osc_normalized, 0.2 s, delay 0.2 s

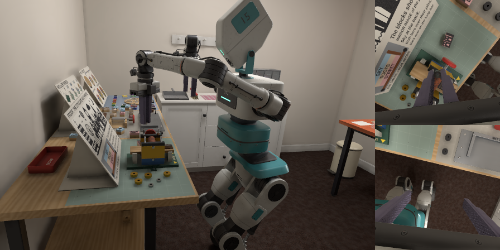R 262 -216 1082, 0 0 -100, 0 -100 0, 128. L 531 28 1006, 0 0 -100, -80 -60 0, 17. Base. Camera 676 1054 1327, -30 -90 -31, -95 29 5

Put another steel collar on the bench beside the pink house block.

[0.000, 0.000, 0.000, 0.000, 0.000, 0.000, -1.00, -0.108, -0.159, -0.183, 0.000, 0.000, 0.000, 1.00, 0.000, 0.000, 0.000]
